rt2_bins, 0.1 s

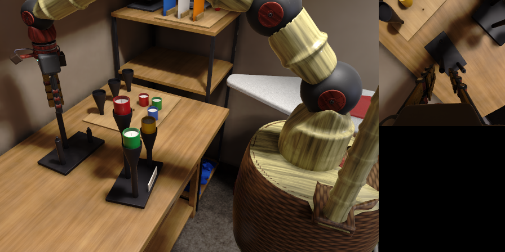R 800 34 194, 0 0 -100, -76 65 0, 36. Base. Camera 141 703 728, 25 -78 -57, -94 -34 5

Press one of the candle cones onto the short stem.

0 129 114 132 128 128 134 112 128 128 128
